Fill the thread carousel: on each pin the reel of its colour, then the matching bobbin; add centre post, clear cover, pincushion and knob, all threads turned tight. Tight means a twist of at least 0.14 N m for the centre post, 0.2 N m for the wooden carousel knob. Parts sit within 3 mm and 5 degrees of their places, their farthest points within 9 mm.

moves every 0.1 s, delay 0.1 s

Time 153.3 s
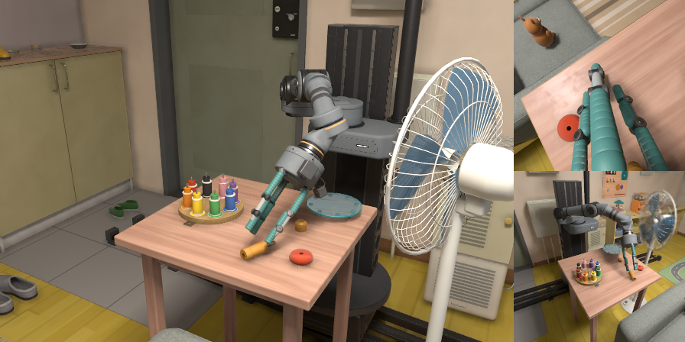C521 R501623475445571456418465546046e539559565

R500516500
R500514500
R500507500
hold
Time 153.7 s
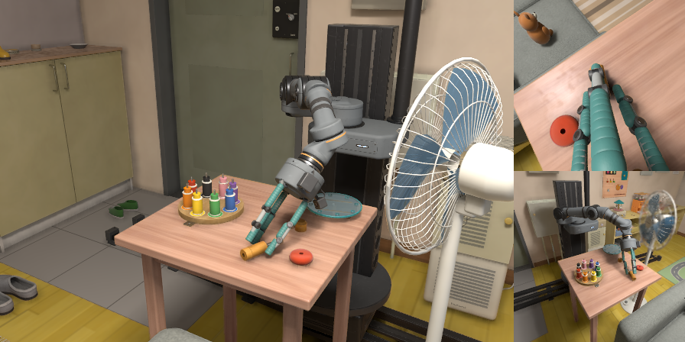C521 R501630475445571456419465546046e539564565

R500500500
hold
R500500500500500500480
hold
hold
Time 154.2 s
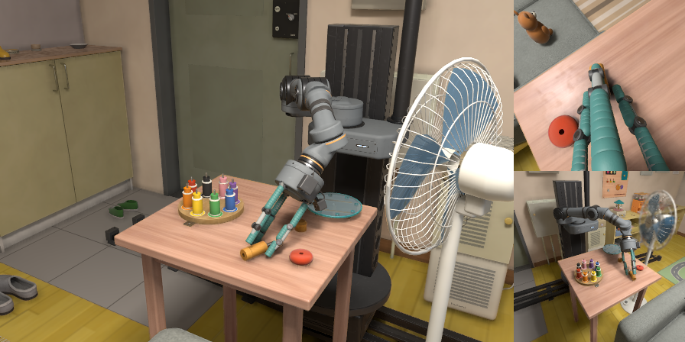C521 R501631475445571456419465546043e539564565

hold
hold
hold
R500500500500500500494
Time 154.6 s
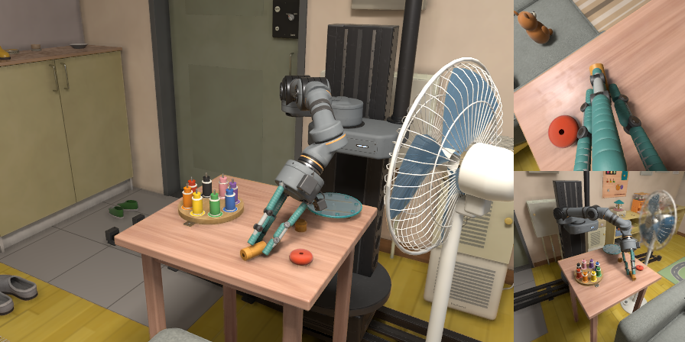C521 R501631475445571456419465546031e539564565

hold
R500499500
R501492501501500499500
R501485504502499498500
R501483513506499495500
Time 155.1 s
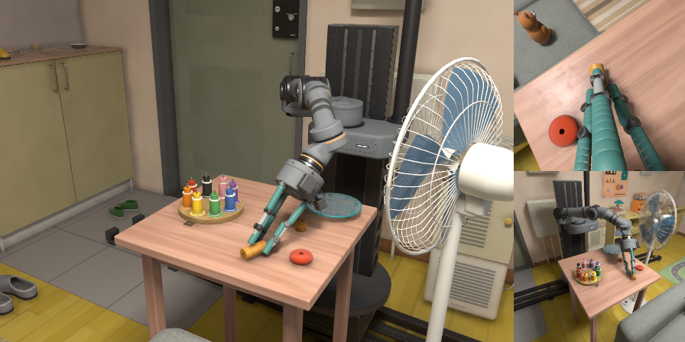C521 R501629475445571457418465546031e539563565

R501486521510498491500
R502491524513497488500
R502495525514497488500
R502497525514498488500
